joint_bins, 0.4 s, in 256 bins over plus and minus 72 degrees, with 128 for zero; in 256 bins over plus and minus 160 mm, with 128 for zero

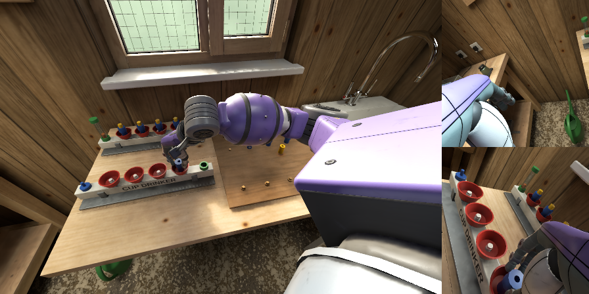R joints 72 60 -51 130 45 -78 51, 468 -183 100, 0 0 -100, 98 17 0, 22, tips 11 28 124, 25 63 125, 5 66 126, -10 43 56. L joints 128 89 -63 121 91 -92 32, 400 361 341, 0 0 -100, -100 0 0, 96, tips 15 12 123, 21 -106 124, 4 -106 125, -13 -107 122. Torso joints 429. Base. Head -44 44. Camera 146 -57 475, 52 -50 -70, -69 -72 0

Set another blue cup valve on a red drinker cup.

131 136 134 130 140 130 121 114 129 121 128 127 137 128 128 136 128 128 126 134 128 128 128 128 128 128 128 255 128 128 128 128 128 128 128 128 128 128 128 128 128 128 128 128 128 128
